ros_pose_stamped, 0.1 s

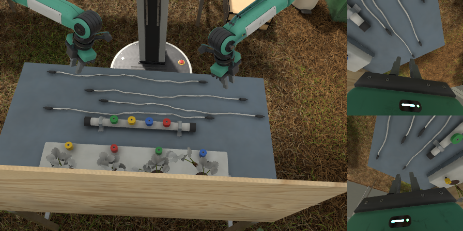R 593 -241 216, 13 -35 -93, 73 67 -15, 25. L 608 329 199, 12 31 -94, -73 67 13, 25. Base. Camera 1253 77 1122, -47 5 -88, -3 100 7
right_pose: {position: {x: 0.5932, y: -0.2412, z: 0.2159}, orientation: {x: 0.384, y: 0.903, z: -0.139, w: 0.134}}
right_gripper: {position: 0.0249}
left_pose: {position: {x: 0.6078, y: 0.3295, z: 0.1992}, orientation: {x: -0.385, y: 0.907, z: 0.122, w: 0.119}}
left_gripper: {position: 0.0252}
base: {forward: 0.0000, left: 0.0000, turn_left: 0.000}

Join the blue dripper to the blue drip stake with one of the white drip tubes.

right_pose: {position: {x: 0.6100, y: -0.2743, z: 0.1926}, orientation: {x: 0.446, y: 0.866, z: -0.161, w: 0.161}}
left_pose: {position: {x: 0.6209, y: 0.3161, z: 0.1789}, orientation: {x: -0.448, y: 0.872, z: 0.141, w: 0.141}}
base: {forward: 0.0000, left: -0.0001, turn_left: 0.000}
